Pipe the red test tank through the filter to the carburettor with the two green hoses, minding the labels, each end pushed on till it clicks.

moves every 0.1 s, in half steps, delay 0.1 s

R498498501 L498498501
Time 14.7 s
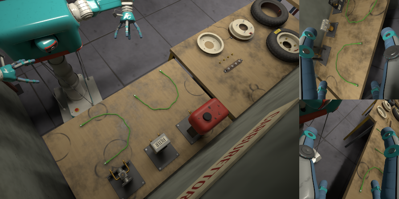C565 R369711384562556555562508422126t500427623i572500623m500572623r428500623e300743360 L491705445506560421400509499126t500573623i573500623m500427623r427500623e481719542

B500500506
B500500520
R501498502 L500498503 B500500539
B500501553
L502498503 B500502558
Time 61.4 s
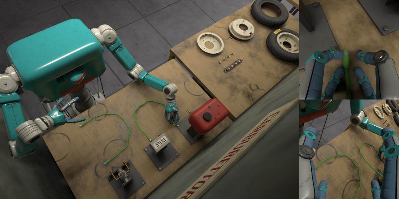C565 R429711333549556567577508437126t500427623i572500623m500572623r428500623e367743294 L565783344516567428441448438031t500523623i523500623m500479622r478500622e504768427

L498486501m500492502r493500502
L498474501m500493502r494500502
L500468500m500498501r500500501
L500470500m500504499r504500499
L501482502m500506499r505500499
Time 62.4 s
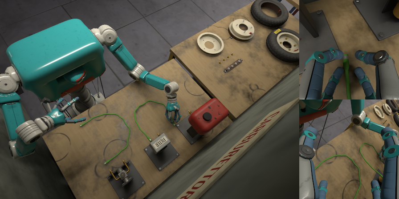C565 R429711333549556567577508437126t500427623i572500623m500572623r428500623e367743294 L565776344516568428441448438032t500523623i523500623m500477623r477500623e506767427

hold
L503502501500496500500
L505504502500492500500
L505506502500492500500
L503506501500492500500
L501508502500490500500
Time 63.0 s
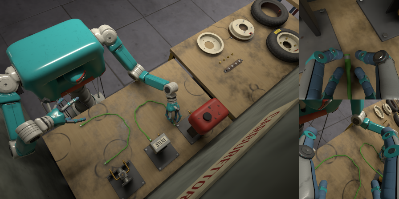C565 R429711333549556567577508437126t500427623i572500623m500572623r428500623e367743294 L567778344519568429444448436032t500523623i523500623m500477623r477500623e505767426

L500508500500492500500
L501510502
L499510503
L499508503
L498508501
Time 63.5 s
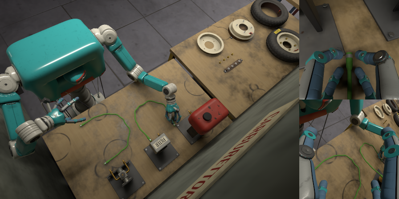C565 R429711333549556567577508437126t500427623i572500623m500572623r428500623e367743294 L567781344522568430447448433032t500523623i523500623m500477623r477500623e503769426

L498508501
L498508501
L498510501
L498496501
hold
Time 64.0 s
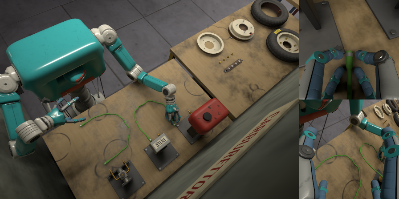C565 R429711333549556567577508437126t500427623i572500623m500572623r428500623e367743294 L567783344522567430447448433030t500523623i523500623m500479622r479500622e502769427

Lm500497501
Lm500499500
hold
Lm500499500
L500498500t500495500i494500499m500504500r505500500
L500500500
L498502501t500491500i491500500m500508500r508500500
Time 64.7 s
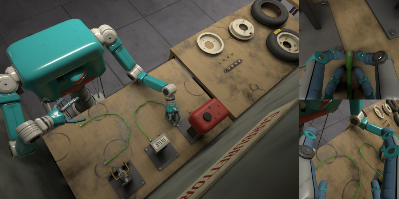C565 R429711333549556567577508437126t500427623i572500623m500572623r428500623e367743294 L567782344522568430447448433027t500520623i520500623m500479623r479500623e503769426

L498504501t500492496i487500494m500513494r513500494
L498504501t500483491i476500486m500524486r525500486
L498504501t500476483i466500473m500534473r535500472
Lt500476481i469500471m500538465r538500464
Lt500480484i470500472
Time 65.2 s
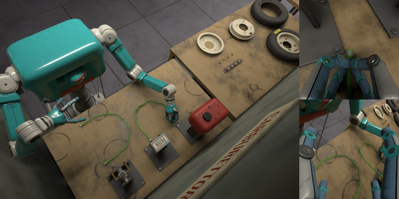C565 R429711333549556567577508437126t500427623i572500623m500572623r428500623e367743294 L567784344522568430447448433003t500505617i506500617m500488621r488500621e502769426

Lr538500464
L501500502
Li469500471m500537464r538500463
hold
hold
L492488515
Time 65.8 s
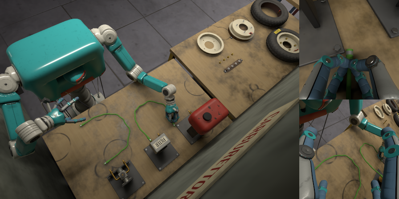C565 R429711333549556567577508437126t500427623i572500623m500572623r428500623e367743294 L567784344522568430447448433002t500504617i506500617m500489621r488500621e502769427

L485476532500498500500
L480458549500490500500
L480448560500480500500
L490444568500474500500
L510444571500472500500
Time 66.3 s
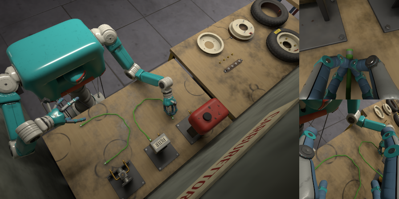C565 R429711333549556567577508437126t500427623i572500623m500572623r428500623e367743294 L563774357531568433456448427002t500504617i506500617m500489621r488500621e498774433

L537446566500470500500
L554454555500472500500
L557464531500478500500
L552476513502484499500
L538484498500490500500
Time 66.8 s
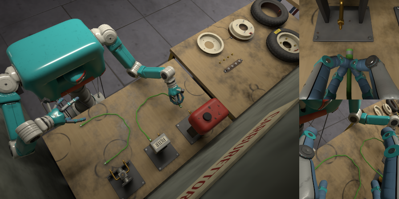C565 R429711333549556567577508437126t500427623i572500623m500572623r428500623e367743294 L575764369544568441472448419002t500504617i506500617m500489621r488500621e502771434

L523490492
L511494492
L504496495
L501498497
hold
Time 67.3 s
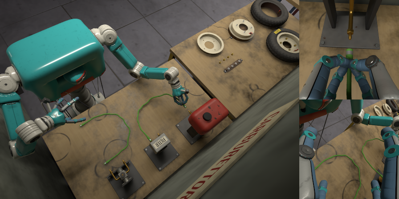C565 R429711333549556567577508437126t500427623i572500623m500572623r428500623e367743294 L580763368546568443475448418002t500504617i506500617m500489621r488500621e506768431

hold
hold
L503498496500502500500
L508498489499504498500
L511496487
L511496487497502499500
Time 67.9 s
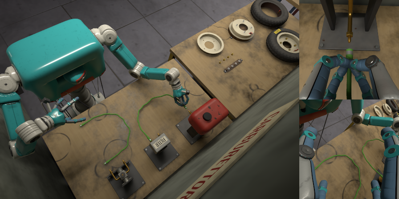C565 R429711333549556567577508437126t500427623i572500623m500572623r428500623e367743294 L581763366546567442473448419002t500504617i506500617m500489621r488500621e507768431

L508496489
L507496492
L505498493
L505496493
hold
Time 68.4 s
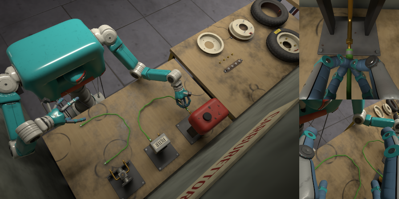C565 R429711333549556567577508437126t500427623i572500623m500572623r428500623e367743294 L584763363545566441473447420002t500504617i506500617m500489621r488500621e508766429

L500496500
hold
hold
L503498496
L507498492
L508496489
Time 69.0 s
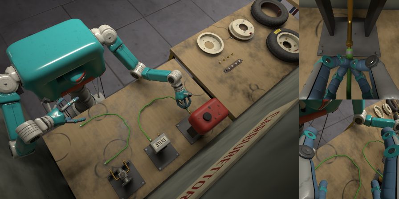C565 R429711333549556567577508437126t500427623i572500623m500572623r428500623e367743294 L584763362545567441473447420002t500504617i506500617m500489621r488500621e508765428

L510496486
L510496484
L510496481499502498500
L512496480
L511498478
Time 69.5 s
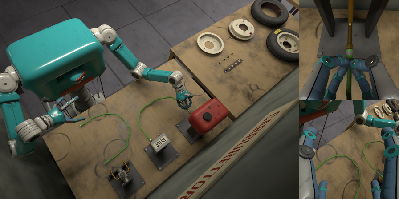C565 R429711334549556567577508437126t500427623i572500623m500572623r428500623e367743294 L586763361545567441473448419002t500504617i506500617m500488621r488500622e510764426

hold
L508496485
hold
hold
L504496491
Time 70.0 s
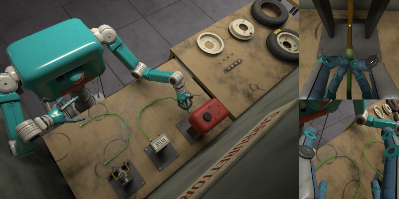C565 R429711334549556567577508437126t500427623i572500623m500572623r428500623e367743294 L586763360545567441473448419002t500504617i506500617m500488621r488500622e510763426

L500496496e500502509
L497496499
L495496503
hold
hold
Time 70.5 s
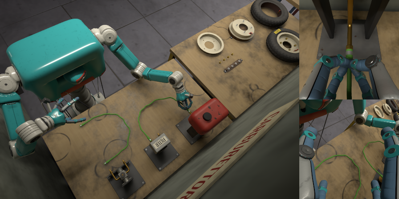C565 R430711333549556567577508437126t500427623i572500623m500572623r428500623e367743294 L586763360545566440472447420002t500504617i506500617m500488621r488500622e510764428

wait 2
Lt500484486i471500474m500535467r536500466
L496494502t500495496i485500490m500522484r523500483
Lt500511504i507500503m500500498r500500498
L498494501t500518506i517500506m500489502r489500502
L498494501t500516505m500488502r488500501
L496492505m500489502r490500501
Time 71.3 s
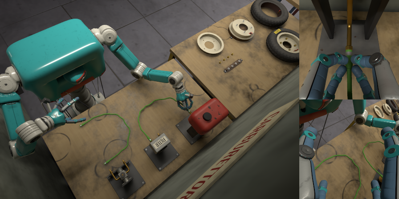C565 R430711333549556567577508437126t500427623i572500623m500572623r428500623e367743294 L586763360545566440472447420020t500517622i515500621m500483622r483500622e510764427

L489476508m500496501r496500501
L477458508
L453450500m500501500r501500500
L426452489500502500500
L408464476500510500500
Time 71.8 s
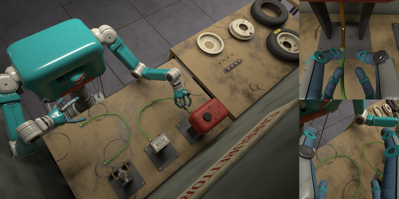C565 R430711333549556567577508437126t500427623i572500623m500572623r428500623e367743295 L578754360545566440472447420033t500523623i522500623m500476623r476500623e509764427

L402474468500522500500
L400480464501530502500e482510491
L401482461501534502500
L402488459501536502500
L403494456500536500500
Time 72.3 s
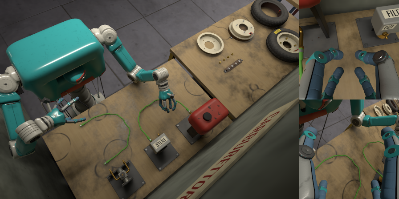C565 R429711333549556567577508437126t500427623i572500623m500572623r428500623e367743294 L551749351530567432454447429032t500523623i522500623m500477623r477500623e504767423

L406504450500536500500
L411514445500536500500
L413520442500536500500
L414524439501536502500
L416526438501536502500e481502481
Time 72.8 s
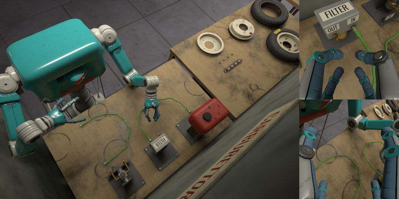C565 R429711333549556567577508437126t500427623i572500623m500572623r428500623e367743295 L526752336506567426433448447032t500523623i522500623m500477623r477500623e496769418

L416526438500536500500
L416526438500536500500
L416526438500536500500
L417526440500534500500
L417526440500534500500
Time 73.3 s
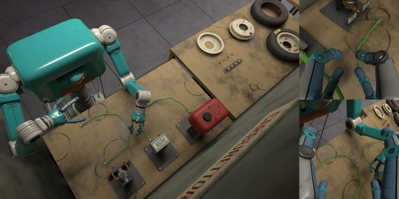C565 R429711333549556567577508437126t500427623i572500623m500572623r428500623e367743294 L502760319481568429419448472032t500523623i522500623m500477623r477500623e491769411

L416526438500536500500
L416526438500536500500
L416524438500534500500
L413526437500534500500
L418526437500530500500
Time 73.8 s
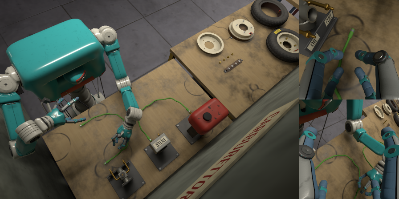C565 R429711333549556567577508437126t500427623i572500623m500572623r428500623e367743294 L477769301457569441414448502032t500523623i522500623m500477623r477500623e484762397

L423528434500526500500
L448528435500514500500
L477526438
L500520453
L509514470
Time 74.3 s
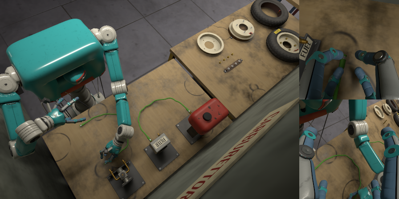C565 R429711333549556567577508437126t500427623i572500623m500572623r428500623e367743294 L466777284451569447415448512032t500523623i522500623m500477623r477500623e480749383

L510508484
L505502493
hold
hold
hold
L499498503500502500500
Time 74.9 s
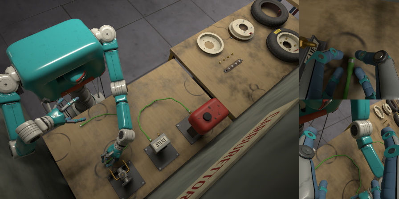C565 R429711333549556567577508437126t500427623i572500623m500572623r428500623e367743294 L467778281451569446415448512032t500523623i522500623m500477623r477500623e480745381

L501502506
L504504507
L503506505497500499500
L500504504
L500506504500502500500
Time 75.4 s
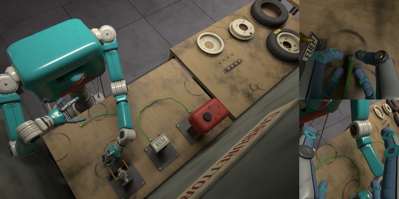C565 R429711333549556567577508437126t500427623i572500623m500572623r428500623e367743294 L468780282450568446415449513032t500523623i522500623m500477623r477500623e480747382

L500506504
L502506504
L499506503
L499508503
L498508501
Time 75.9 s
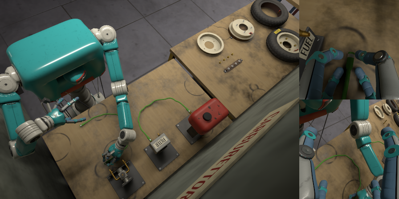C565 R429711333549556567577508437126t500427623i572500623m500572623r428500623e367743294 L468782283450568447415448514032t500523623i522500623m500477623r477500623e481747382

L498496501
hold
hold
hold
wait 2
Lt500499500i499500500m500501500
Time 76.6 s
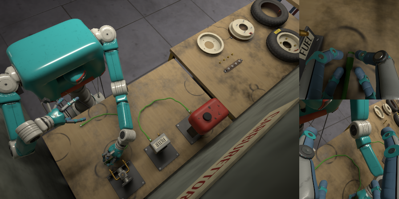C565 R429711333549556567577508437126t500427623i572500623m500572623r428500623e367743294 L468782283450568447415448514032t500523623i522500623m500477623r477500623e480747382

L501500502t500495500i495500500m500505500r504500500
L499502503t500491500i491500500m500509500r509500500
L498504501t500496499i494500498m500506498r506500499
L498504501t500487494i481500490m500519490r519500491
L498504501t500478486i469500478m500530479r530500479
Lt500472479i464500467m500538466r538500466
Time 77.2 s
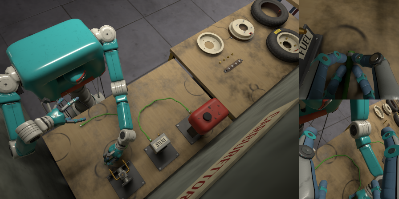C565 R429711333549556567577508437126t500427623i572500623m500572623r428500623e367743294 L468784283450568447415449514009t500510620i507500618m500487621r486500621e480747382

L499500503i471500473m500537465r537500465
Lm500537465r538500465
Lt500481484
hold
Lr538500464
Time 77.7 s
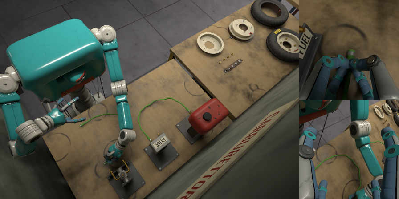C565 R429711333549556567577508437126t500427623i572500623m500572623r428500623e367743294 L468784283450568447415448514003t500505617i505500617m500489621r487500621e480747383

Li471500472
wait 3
L503478505
L506454512499498498500
L509436518499488498500
L510430520500478500500
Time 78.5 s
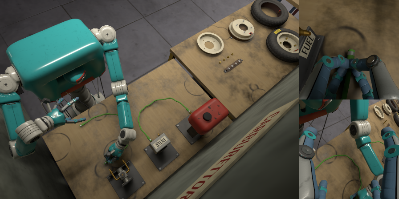C565 R429711333549556567577508437126t500427623i572500623m500572623r428500623e367743294 L469780284450568446415449513003t500505617i505500617m500489621r487500621e481749384

L511428521500470500500
L512432523500464500500
L519438528500462500500
L527444535500462500500
L539456540500462500500
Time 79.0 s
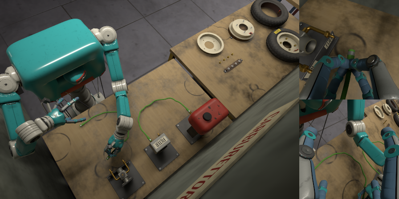C565 R429711333549556567577508437126t500427623i572500623m500572623r428500623e367743294 L473762290467568434415449489003t500505617i505500617m500489621r487500621e480756390

L545468544501462502500
L550482548503460501500
L550492548502462499500
L552496547499462498500
L554496547500462500500
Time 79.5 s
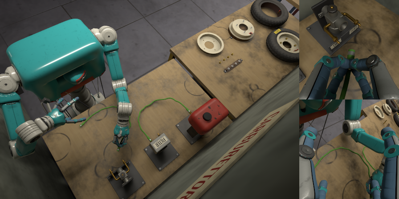C565 R429711333549556567577508437126t500427623i572500623m500572623r428500623e367743294 L486755301492568427424448460003t500505617i505500617m500489621r487500621e479763396

L552498547502462499500e501518524
L551498546502462499500e503516523
L551498546500462500500e499516521
L552498547500462500500e498514517
L552496547502462499500e498510514
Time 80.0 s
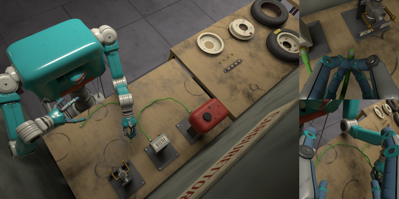C565 R429711333549556567577508437126t500427623i572500623m500572623r428500623e367743294 L501755313518568429443448436002t500505617i505500617m500489621r487500621e479768403

L554496547502462499500e500508513
L554498547500460500500m500537464e499508512
L554500547500460500500e501506511
L555502541502462499500
L556508534502464499500e491502500
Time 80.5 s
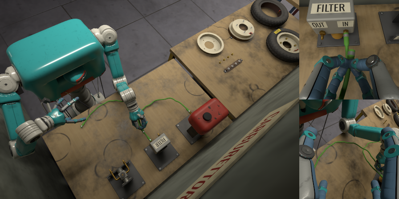C565 R429711333549556567577508437126t500427623i572500623m500572623r428500623e367743294 L518755327544568442473448419002t500505617i505500617m500489621r487500622e479771407

L554520521500476500500r538500463e484504499
L548526506e496504505
L535524498
L520518492
L509510491
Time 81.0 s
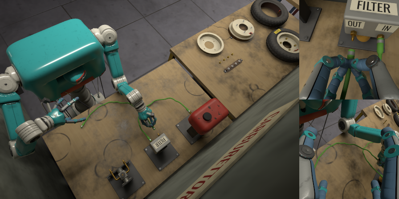C565 R430711333549556567577508437126t500427623i572500623m500572623r428500623e367743294 L531761330552568448484448416002t500505617i505500617m500489621r487500622e478771407

L502504495
L500500500t500481484
hold
hold
L501496497499500498500
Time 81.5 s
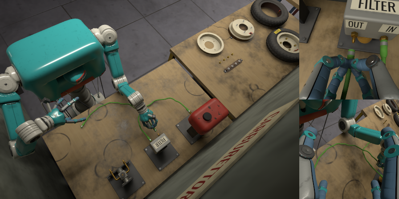C565 R429711333549556567577508437126t500427623i572500623m500572623r428500623e367743294 L531763329552568448484448416002t500505617i505500617m500489621r487500622e478771407

L505496493495502496500
L507498492493502495500
L505500493494502497500
L505498493
L505496493
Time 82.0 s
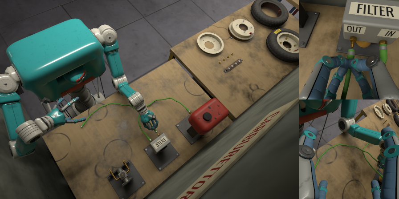C565 R429711333549556567577508437126t500427623i572500623m500572623r428500623e367743294 L533763327553565445481446418002t500505617i505500617m500489621r487500622e478772408

L504496491
L505496493
L503496496
hold
hold
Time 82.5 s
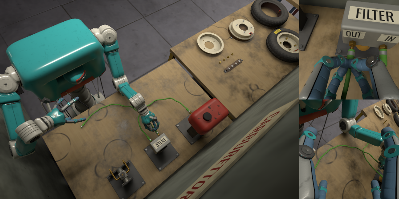C565 R429711333549556567577508437126t500427623i572500623m500572623r428500623e367743294 L534763325553565445481446418002t500505617i505500617m500489621r487500622e479771407

L504498495
L508498489
L510496488
L512496485
L511498483
L513498482
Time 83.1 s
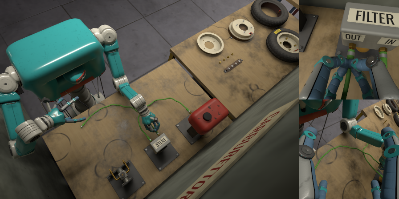C565 R429711334549556567577508437126t500427623i572500623m500572623r428500623e367743295 L535763324553565445482446418002t500505617i505500617m500489621r487500621e480769405

L514498479
L516498478
Lt500481484
hold
hold
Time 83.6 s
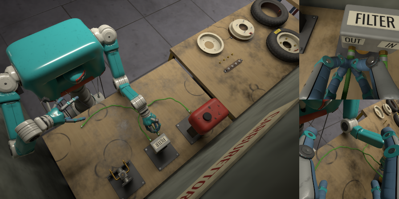C565 R429711334549556567577508437126t500427623i572500623m500572623r428500623e367743295 L536763323553565446482446418003t500505617i505500617m500488621r487500621e481769404

L506498490
L501498497
L498498501
L497498504e502506508
L497498504
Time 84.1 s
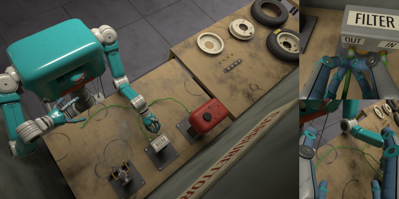C565 R430711333549556567577508437126t500427623i572500623m500572623r428500623e367743294 L536763323553565445481446418002t500505617i505500617m500489621r487500622e480770406

L497498504
hold
hold
E492503
E470512
E437526
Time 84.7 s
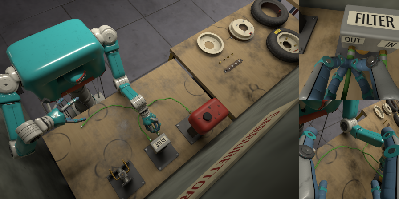C565 R430711333549556567577508437126t500427623i572500623m500572623r428500623e367743294 L536763323553564445481445418002t500505617i505500617m500489621r487500622e481770406

E403539
E379549
E369553
E376551
E398542
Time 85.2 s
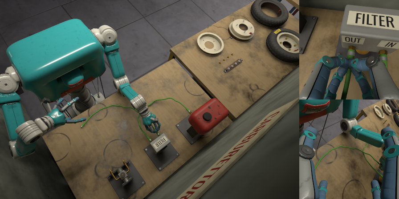C565 R430711333549556567577508437126t500427623i572500623m500572623r428500623e367743294 L536763323553564445481445418002t500505617i505500617m500489621r487500622e481770406

E432528
hold
hold
hold
hold
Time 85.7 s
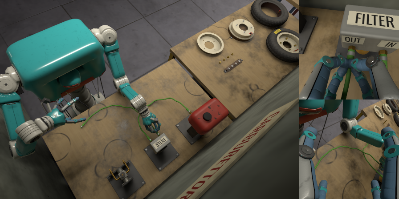C565 R430711333549556567577508437126t500427623i572500623m500572623r428500623e367743294 L536763323553564445481445418002t500505617i505500617m500489621r487500622e481770406

hold
hold
R498498502508510510500t500502500i499500500m500499500r501500500e476488488
R498498502517520524500t500510500i490500500m500490500r510500500e466478480 L498498502t500485488i475500479m500532471r533500471
R498498502526532539500t500512500i488500500m500488500r512500500 L498496502t500499498i493500495m500515489r516500489
R500496502535540547500t500510499i489500499m500489499r511500499 Lt500514505i512500505m500494501r496500500
